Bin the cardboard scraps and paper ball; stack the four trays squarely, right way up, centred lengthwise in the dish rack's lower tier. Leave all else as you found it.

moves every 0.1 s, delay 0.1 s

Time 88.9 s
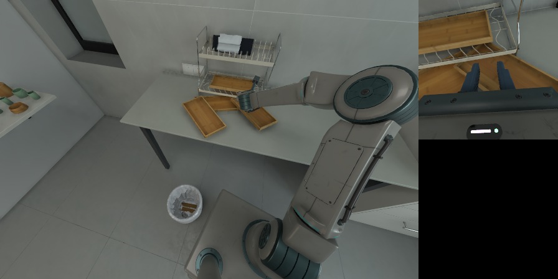C555 R552625403534554577591503458030e577541302 E529555

R452505463501516501500e468502513
R452505463501516500500
R452505463501516500500
R451506463501516500500
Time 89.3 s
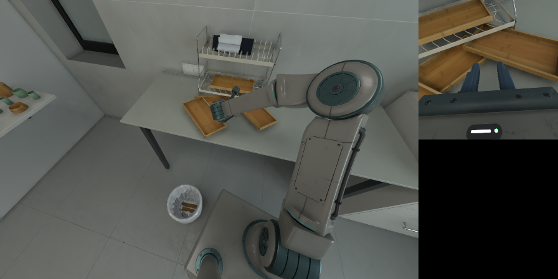C555 R535626390548553570581505442030e563542307 E529555

R451506462501517500500
R451505462501517501500
R451505462501516501500
R452506462501516500500e456521514
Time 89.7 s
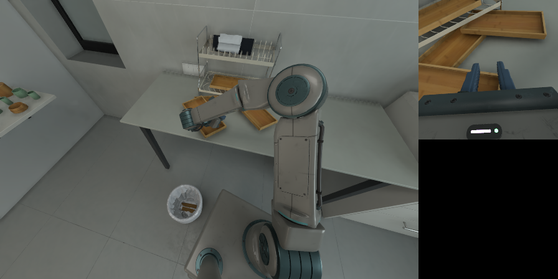C555 R512629372564552557563507423030e545547313 E529555

R455509465501515500500e453520509
R471520476500512500500e460518505
R489529489500508500500e474519507
R503531500500504500500
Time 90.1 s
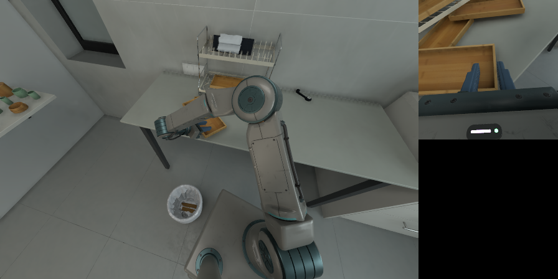C555 R502636364571551548551508415030e529555316 E529555

R507525504
R505513503
hold
hold
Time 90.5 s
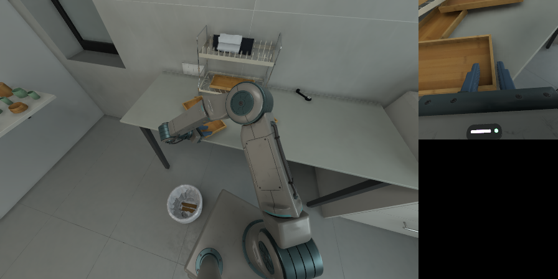C555 R504643365572551547550508414030e529558318 E529555

hold
R500500500
hold
R501502499
R502504498
R503505498
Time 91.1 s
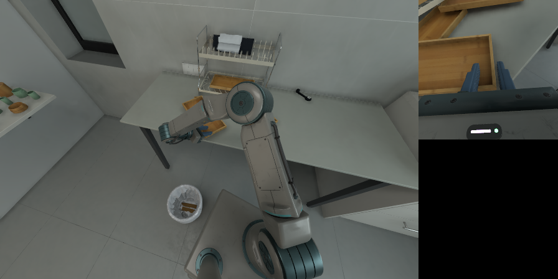C555 R504644365572551547551508414030e529559318 E529555

R503504498
R502504498500499500500
R502505498
R501505499
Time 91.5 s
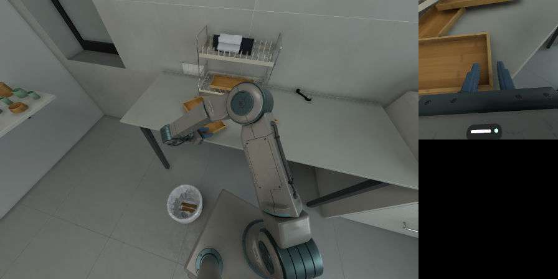C555 R505645364571551548551508415030e529559319 E529555

R501505500
R500505500
R500505500
R500505500
